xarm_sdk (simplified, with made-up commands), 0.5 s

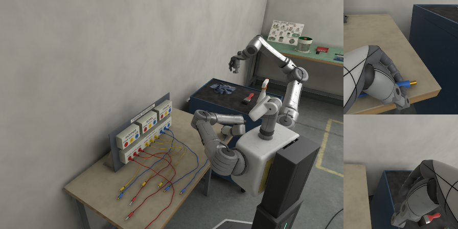R 595 -354 463, 5 16 -98, 96 -29 0, 9, tips 17 32 122, 18 69 124, 6 47 80, -10 43 72. L 512 -315 3, 20 -56 -81, -94 -34 0, 1, tips 18 -38 121, 19 -62 123, 7 -47 76, -11 -43 68. Base. Camera -469 951 1171, 67 -50 -54, -59 -80 1
right.set_servo_cartesian([594.8, -354.1, 462.6, 179.9, -9.9, 72.9])
right.set_gripper_position(77)
right.move_thumb(16.7, 32.4, 122.0)
right.move_index(18.0, 69.4, 123.5)
right.move_middle(6.4, 46.7, 80.3)
right.move_ring(-10.5, 43.3, 71.7)
left.set_servo_cartesian([511.7, -315.3, 2.9, 179.9, -36.3, -70.0])
left.set_gripper_position(7)
left.move_thumb(17.6, -37.6, 121.2)
left.move_index(19.0, -61.8, 122.7)
left.move_middle(7.1, -47.4, 75.9)
left.move_ring(-10.8, -43.4, 67.8)
base.move(0.0, 0.0, 0.0)

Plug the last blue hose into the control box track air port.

right.set_servo_cartesian([595.5, -354.2, 462.3, 179.9, -9.9, 72.9])
right.set_gripper_position(75)
right.move_thumb(16.6, 32.6, 122.0)
right.move_index(17.9, 68.9, 123.4)
right.move_middle(6.2, 47.2, 80.1)
right.move_ring(-10.5, 43.3, 71.8)
left.set_servo_cartesian([513.5, -312.4, 18.2, 180.2, -36.2, -69.6])
left.set_gripper_position(0)
left.move_thumb(18.2, -44.8, 119.2)
left.move_index(20.5, -55.4, 119.8)
left.move_middle(7.1, -47.5, 70.7)
left.move_ring(-10.8, -44.5, 61.8)
base.move(0.1, 0.0, 0.0)
